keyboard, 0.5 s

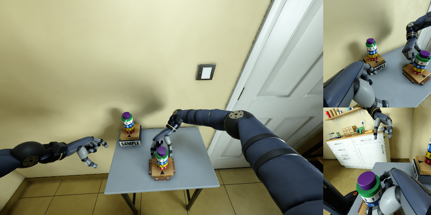R -1 581 319, 4 67 -74, -100 0 -6, 46, tips 15 4 125, 15 88 125, 6 44 71, -10 41 62, -22 40 56. L -262 495 273, 50 87 -7, -15 0 -99, 51, tips 15 -2 124, 15 -92 125, 6 -44 74, -10 -41 66, -21 -39 60. Base. Camera 681, 0 64 77, 100 0 0

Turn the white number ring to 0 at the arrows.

R> d1 r15 e8 ring 0 -1 2 little 1 -1 3
